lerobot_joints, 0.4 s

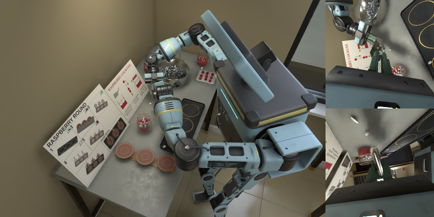R joints 87 89 -101 96 -30 66 74, 344 -403 978, 7 84 -54, -100 9 0, 15. L joints 96 -10 -85 84 86 -49 101, 343 -289 1090, -7 -72 -70, -18 69 -70, 9. Torso joints 498. Base. Camera 542 608 1970, -16 -66 -74, -98 22 1
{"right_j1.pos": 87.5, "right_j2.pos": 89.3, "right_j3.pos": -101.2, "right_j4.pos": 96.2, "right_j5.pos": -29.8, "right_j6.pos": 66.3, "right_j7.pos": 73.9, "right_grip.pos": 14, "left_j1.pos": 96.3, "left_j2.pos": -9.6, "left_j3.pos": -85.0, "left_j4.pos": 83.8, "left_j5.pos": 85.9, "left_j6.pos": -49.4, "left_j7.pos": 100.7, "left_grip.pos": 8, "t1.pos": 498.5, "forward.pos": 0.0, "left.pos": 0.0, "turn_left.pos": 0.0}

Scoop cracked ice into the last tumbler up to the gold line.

{"right_j1.pos": 87.5, "right_j2.pos": 89.3, "right_j3.pos": -101.2, "right_j4.pos": 96.2, "right_j5.pos": -29.7, "right_j6.pos": 66.3, "right_j7.pos": 73.8, "right_grip.pos": 0, "left_j1.pos": 96.4, "left_j2.pos": -13.3, "left_j3.pos": -83.8, "left_j4.pos": 77.5, "left_j5.pos": 88.1, "left_j6.pos": -50.2, "left_j7.pos": 83.9, "left_grip.pos": 7, "t1.pos": 498.5, "forward.pos": -0.2, "left.pos": 0.0, "turn_left.pos": 0.0}
